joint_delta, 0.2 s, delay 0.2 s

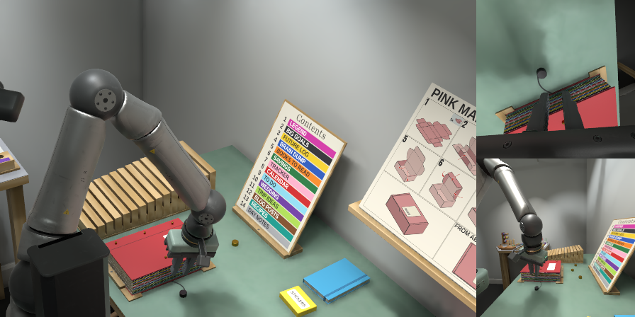R joints 57 25 -38 130 43 49 -112, 98 -350 81, 28 13 -95, 25 95 20, 17. Torso joints 493. Camera -1069 356 1282, 68 -49 -54, -56 -83 6

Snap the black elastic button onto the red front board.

R380488470530364341525500
